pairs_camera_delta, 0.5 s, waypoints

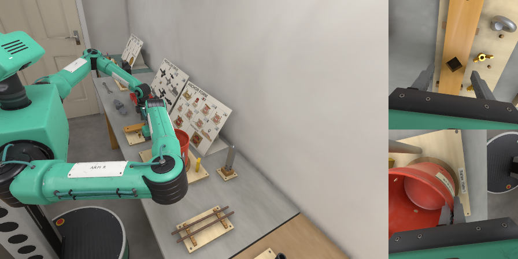R -172 83 918, -9 80 59, -87 23 -44, 4. L -308 -48 1247, -9 81 58, 49 54 -68, 73. Base. Camera 768, 8 -81 -58

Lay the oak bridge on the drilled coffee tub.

R: position x=-2 y=+15 z=+14 rotation rx=+0.0 ry=-0.2 rz=-0.7 grip=-3 | L: position x=-2 y=+23 z=+17 rotation rx=+0.0 ry=-0.1 rz=-0.7 | base forward=+0 left=+0 turn_left=+0.0
